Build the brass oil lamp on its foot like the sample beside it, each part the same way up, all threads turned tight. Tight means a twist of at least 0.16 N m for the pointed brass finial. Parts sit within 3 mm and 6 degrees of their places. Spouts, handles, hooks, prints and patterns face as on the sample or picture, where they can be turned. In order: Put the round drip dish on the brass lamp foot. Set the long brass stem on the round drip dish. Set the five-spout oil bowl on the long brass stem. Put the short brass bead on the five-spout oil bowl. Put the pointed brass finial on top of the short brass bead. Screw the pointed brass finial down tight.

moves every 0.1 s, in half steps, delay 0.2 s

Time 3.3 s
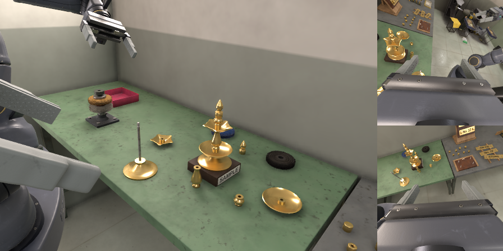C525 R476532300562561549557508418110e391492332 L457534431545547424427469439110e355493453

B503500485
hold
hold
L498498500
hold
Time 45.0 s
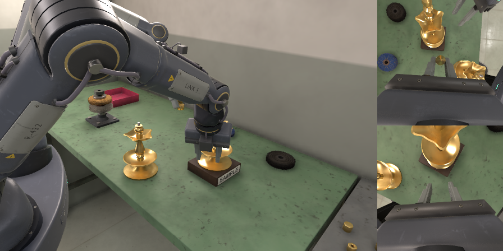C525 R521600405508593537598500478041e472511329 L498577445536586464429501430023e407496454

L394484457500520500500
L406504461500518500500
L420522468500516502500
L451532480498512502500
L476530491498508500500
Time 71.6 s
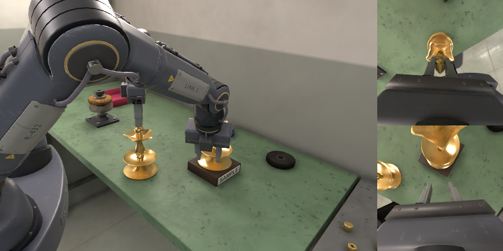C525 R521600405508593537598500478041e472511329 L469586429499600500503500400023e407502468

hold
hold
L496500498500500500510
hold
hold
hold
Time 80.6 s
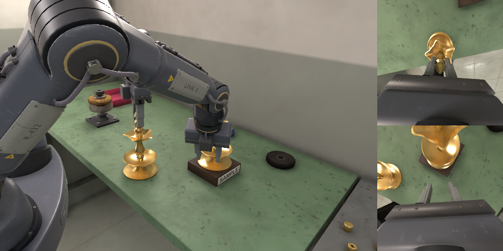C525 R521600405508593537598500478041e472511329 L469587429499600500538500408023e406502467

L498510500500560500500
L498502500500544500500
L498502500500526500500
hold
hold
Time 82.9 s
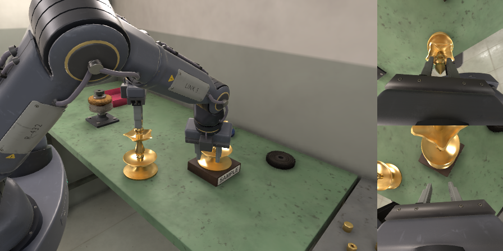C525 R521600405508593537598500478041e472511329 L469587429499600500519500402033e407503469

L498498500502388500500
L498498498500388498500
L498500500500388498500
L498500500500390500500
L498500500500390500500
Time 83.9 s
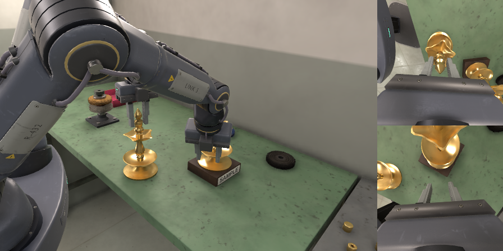C525 R521600405508593537598500478041e472511329 L469587429500600500579500562033e403496458

L498498500500388500500
L498498500500392500500
L498498500500390498500
L498500500500388498500
L498500498500388500500
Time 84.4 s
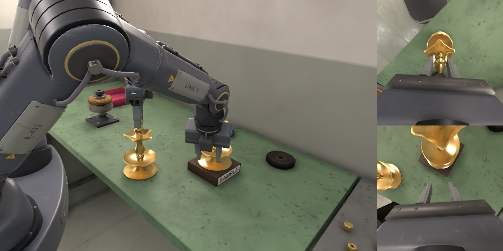C525 R521600405508593537598500478041e472511329 L469587429500600500488500599033e403494453

L498500500500390500500
L498498500500388500500
L496498500500388500500
L498498498500388500500
L498500500500388498500
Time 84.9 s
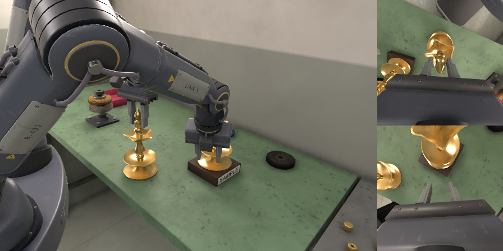C525 R521600405508593537598500478041e472511329 L469587429500600501409500540033e402493448

L498500500500390498500
L496498500500390500500
L498498500500396500500
L498500500500434500500
L498500500500478500500
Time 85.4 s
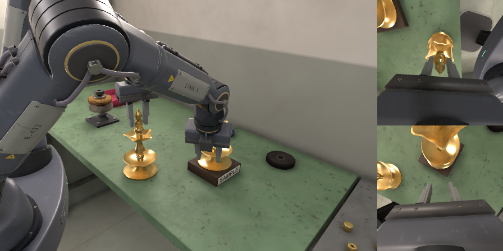C525 R521600405508593537598500478041e472511329 L469587429500600500418500443033e401492442

hold
hold
L498498500500500500467
hold
hold
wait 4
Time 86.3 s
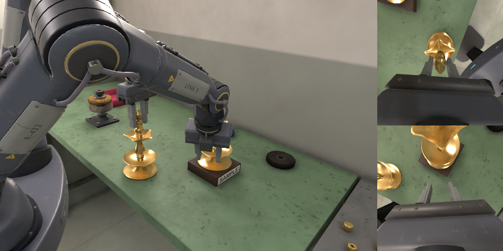C525 R521600405508593537598500478041e472511329 L469587429499600500439500421033e401491441

hold
hold
hold
L498508500500516498500
L498514500500534498500
L498516500500552500500
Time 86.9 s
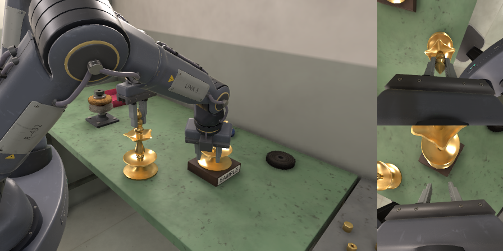C525 R521600405508593537598500478041e472511329 L469587429499600500437500422023e401491441

L498516500500566500500
L498516500500574500500
L498516500500574500500
L498516500500574500500
L498516500500574500500
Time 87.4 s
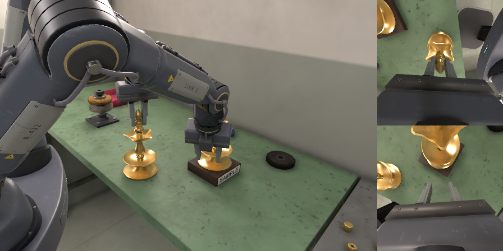C525 R521600405508593537598500478041e472511329 L469587429499600501406500466023e402492444

L498516500500574500500
L498516500500574500500
L498516500500574500500
L498516500500574500500
L498516500500576500500
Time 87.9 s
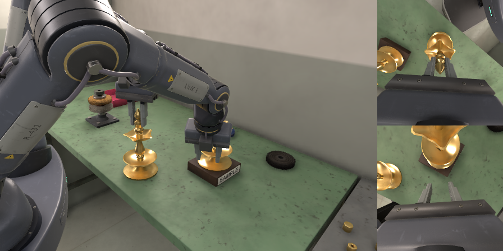C525 R521600405508593537598500478041e472511329 L469587429500600501405500532023e402493447

L498516500500574500500
L498516500500574500500
L498516500500574500500e511508519
L498516500500576500500
L498516500500576500500
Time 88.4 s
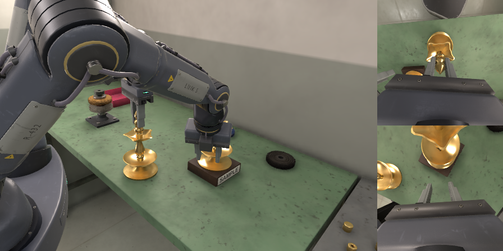C525 R521600405508593537598500478041e472511329 L469587429500600500447500585023e402494451

L498516500500576500500
L498516500500576500500
L498516500500574500500
L498516500500574500500
L498516500500574500500
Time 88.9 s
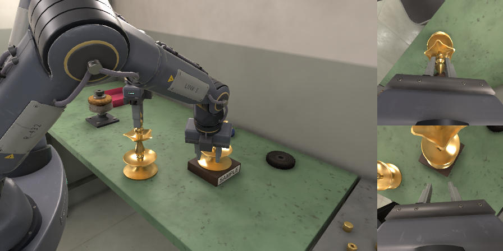C525 R521600405508593537598500478041e472511329 L469587429500600500513500599023e403495455

L498516500500576500500
L498516500500576500500
L498518498500576500500
L498518498500574500500
L498518498500574500500
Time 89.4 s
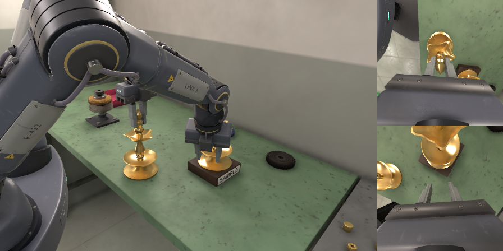C525 R521600405508593537598500478041e472511329 L469587429500600500573500568023e404496458

L498518498500576500500
L498518498500576500500
L498518498500576500500
L498518498500574500500
L498518498500574500500
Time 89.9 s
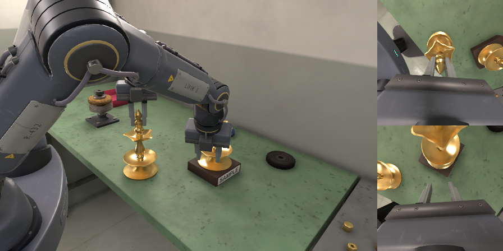C525 R521600405508593537598500478041e472511329 L469587429500600499600500507023e405498461

L498518500500576500500
L498518498500576500500
L498518498500576500500
L498518500500574500500
L498518500500576500500
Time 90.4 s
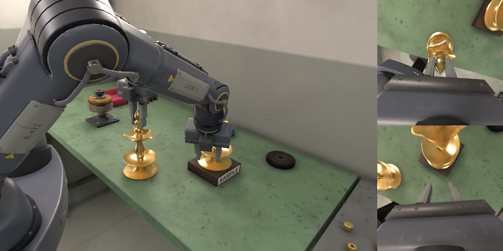C525 R521600405508593537598500478041e472511329 L469587429500600499582500442023e406500465

L498518500500576500500
L498518500500574500500
L498518500500576500500
L498516500500574500500
L498510500500558500500
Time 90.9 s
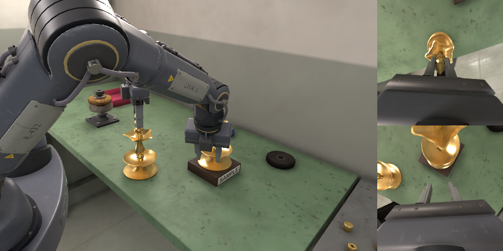C525 R521600405508593537598500478041e472511329 L469587429499600500526500403023e407503468

L498502500500544500500
L498502500500526500500
hold
hold
hold
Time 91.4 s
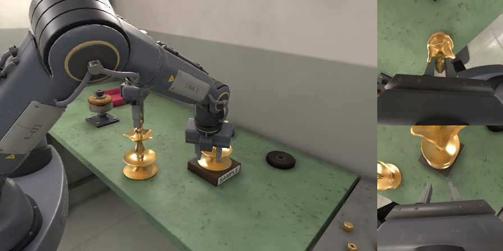C525 R521600405508593537598500478041e472511329 L469587429499600500486500401023e408505471

L498502500500500500510
hold
hold
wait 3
L498498498500454498500
L498498498500408498500
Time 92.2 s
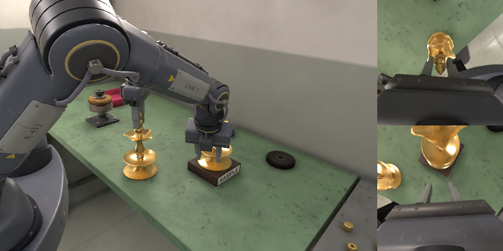C525 R521600405508593537598500478041e472511329 L469588429499600500486500401033e408505471

L498498498500390500500
L498500500500390500500
L498500500500390500500
L498498500500392500500
L498498500500388500500
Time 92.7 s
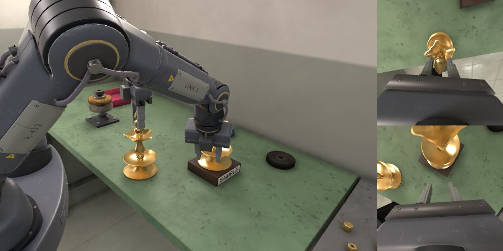C525 R521600405508593537598500478041e472511329 L469588429500600500557500418033e406501467

L498500498500390500500
L498500500500388500500
L498498500500388500500
L498498500500390500500
L498500500500390500500
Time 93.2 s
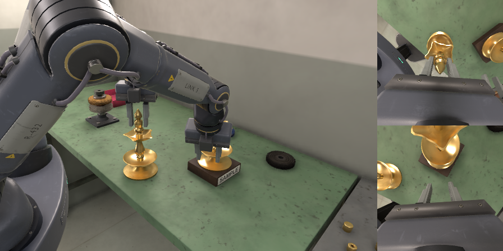C525 R521600405508593537598500478041e472511329 L469588429500600500600500506033e404498461

L498500500500390500500
L498498498500390500500
L498498498500388500500
L498500500500390500500
L498500502500390500500
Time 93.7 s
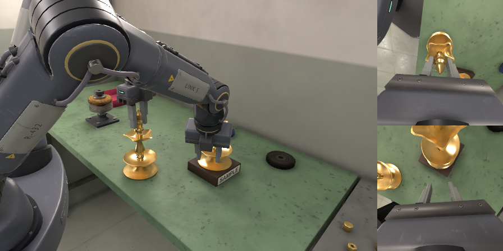C525 R521600405508593537598500478041e472511329 L469587429500600500547500588033e403496456

L498498500500390500500
L498498500500390498500e500496490
L498498498500390498500
L498500500500388500500
L498500500500390500500
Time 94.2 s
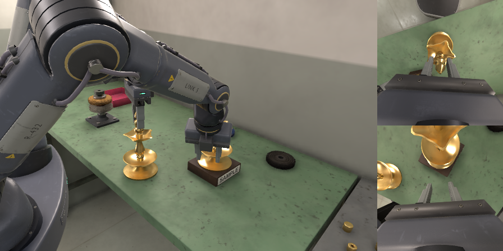C525 R521600405508593537598500478041e472511329 L469587429500600500449500586033e403494452

L498500500500388500500
L496498500500388500500
L498498498500388500500
L498498500500388498500
L498500500500390498500
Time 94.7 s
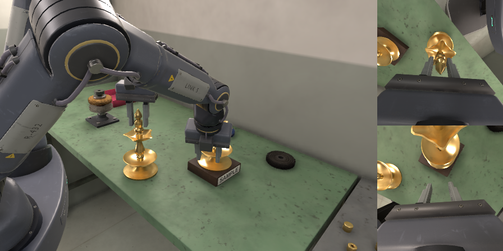C525 R521600405508593537598500478041e472511329 L469588429500600501400500500033e402493447

L498500500500398500500
L498500500500436500500
L498498500500476500500
hold
hold
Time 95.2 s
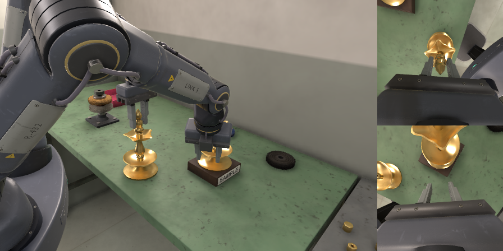C525 R521600405508593537598500478041e472511329 L469588429499600500437500422033e402491442

L498500500500502500467
hold
hold
hold
L498498500
hold
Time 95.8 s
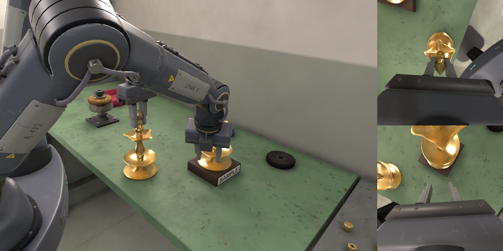C525 R521600405508593537598500478041e472511329 L469588429499600500438500421023e402491442

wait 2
L498506500500514498500
L498514500500532498500
L498514500500552498500
L498516500500566500500
L498516500500574500500
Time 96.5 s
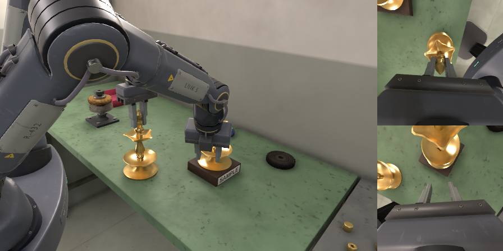C525 R521600405508593537598500478041e472511329 L469588429499600500427500432023e402492443

L498516500500574500500
L498516500500576500500
L498516500500576500500
L498516500500574500500
L498516500500574500500
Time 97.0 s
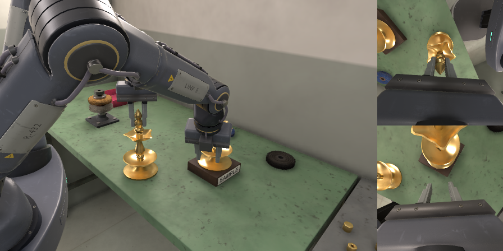C525 R521600405508593537598500478041e472511329 L469588429500600500400500493023e402492446

L498516500500574500500
L498516500500574500500
L498516500500576500500
L498516500500574500500
L498516500500574500500
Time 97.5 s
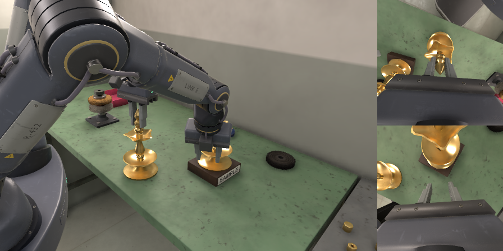C525 R521600405508593537598500478041e472511329 L469588429500600501418500557023e403493450

L498516500500574500500
L498516500500574500500
L498516500500576500500
L498516500500578500500
L498500500500484500500
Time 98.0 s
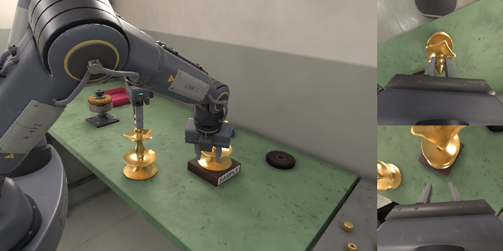C525 R521600405508593537598500478041e472511329 L469588429500600500471500596023e403494453

hold
hold
hold
hold
L496510498
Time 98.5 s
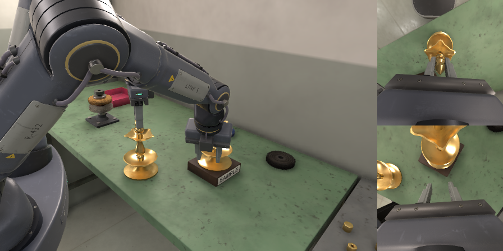C525 R521600405508593537598500478041e472511329 L469588429500600500472500596023e403494453

L496518498500500500500
L496520500500508500500
L496520500500516500500
L496520500500520500500
L496520500500520502500
L496520500500514502500
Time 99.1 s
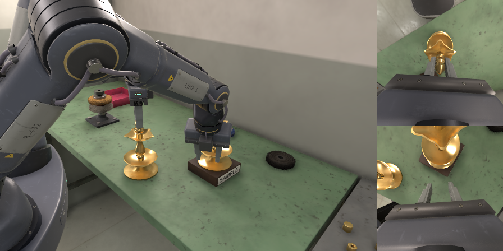C525 R521600405508593537598500478041e472511329 L469588429501600500477500597023e403494453

hold
L496520500500506502500
hold
hold
L496508498
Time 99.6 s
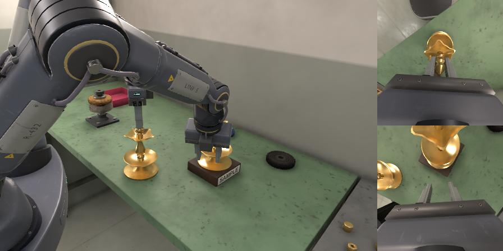C525 R521600405508593537598500478041e472511329 L469588429501600500483500599023e403495454

L496498498
L496496498500512502500
L496496498500520502500
L496496500500524500500
L496496500500522500500
L498498500500514500500
